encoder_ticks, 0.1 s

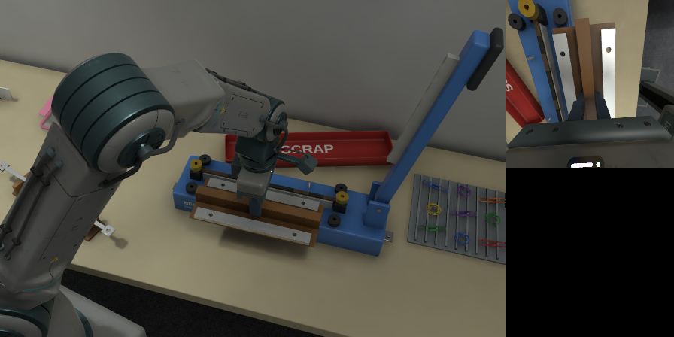R joints 60 26 42 116 -26 46 -104, 454 -192 115, 0 -1 -100, -98 -20 0, 19. Torso joints 497. Base. Camera -138 -466 951, 60 29 -75, 45 -89 2
2734,2348,2530,3371,1757,2573,860,19,497,0,0,2048

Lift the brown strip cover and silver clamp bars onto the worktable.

2778,2320,2533,3427,1767,2540,828,15,497,0,0,2048
